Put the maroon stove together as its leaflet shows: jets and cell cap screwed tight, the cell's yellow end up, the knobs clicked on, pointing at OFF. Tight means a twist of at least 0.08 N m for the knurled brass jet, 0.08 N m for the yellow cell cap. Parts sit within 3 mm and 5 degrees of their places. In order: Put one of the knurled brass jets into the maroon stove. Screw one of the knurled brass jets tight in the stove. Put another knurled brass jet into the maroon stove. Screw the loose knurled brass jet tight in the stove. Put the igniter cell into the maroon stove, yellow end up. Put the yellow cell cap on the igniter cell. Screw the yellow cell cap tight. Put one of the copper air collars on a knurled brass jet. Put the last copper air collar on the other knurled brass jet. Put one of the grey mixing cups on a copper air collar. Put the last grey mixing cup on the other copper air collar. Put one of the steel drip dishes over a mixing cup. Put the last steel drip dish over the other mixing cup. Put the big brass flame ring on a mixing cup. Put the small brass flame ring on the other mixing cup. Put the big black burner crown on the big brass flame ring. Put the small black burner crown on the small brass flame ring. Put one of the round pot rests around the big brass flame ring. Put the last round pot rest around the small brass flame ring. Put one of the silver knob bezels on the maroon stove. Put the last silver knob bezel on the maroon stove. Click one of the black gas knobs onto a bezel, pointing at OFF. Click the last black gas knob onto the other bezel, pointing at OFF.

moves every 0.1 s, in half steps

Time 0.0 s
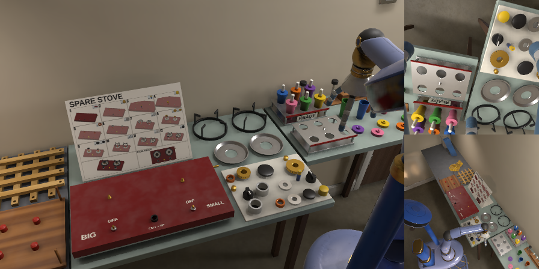C539 R618664486500600500400500503142t500418647i571541647m429541647e621606404

hold
Rt500506500i495497500m505497500
Rt500512500i490494500m510494500
R500500500500498500500t500511500i490494500m510494500
Rt500509499i491495499m509495499
Rt500506500i491495500m509495500
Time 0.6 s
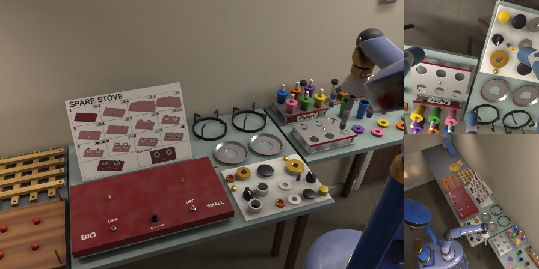C539 R618664486500600500400500502118t500432647i558533647m442533647e621606404

Rt500505500i490495500m510495500
Rt500506500i490494500m510494500
R500496500t500507500i490494500m510494500
R500486500t500508500i490494500m510494500e500488500
R500474500t500508500i490494500m510494500e500472500
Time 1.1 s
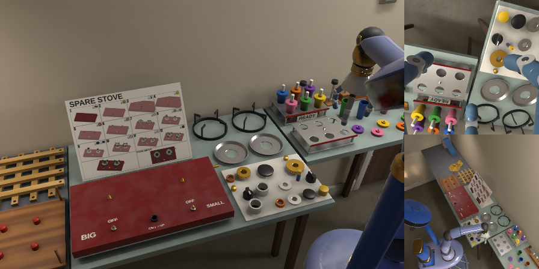C539 R618662486500600500400500502089t500443647i543525647m457525647e621605404

R500460500t500508500i490494500m510494500e500460500
R500450500t500508500i490494500m510494500e500458500
R500446500t500508500i489494500m511494500e500458500
R500452500t500511500i489494500m511494500e500458500
R500456500t500512500i489494500m511494500e500458500
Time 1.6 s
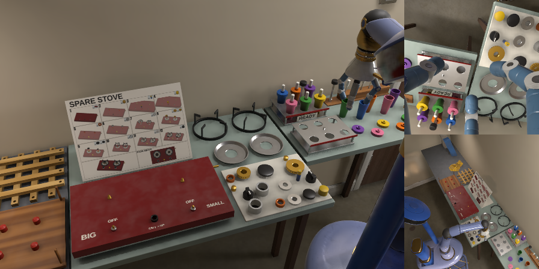C539 R618650486500600500400500502055t500457647i528516647m472516647e621595404

R500458500t500512500i490494500m510494500e500458500
R500462500t500512500i495497500m505497500e500458500
R500460500t500513500i496498500m504498500e500458500
R500458500t500507500i498499499m502499499e500458500
R500456500t500505498i491495496m509495496e500458500
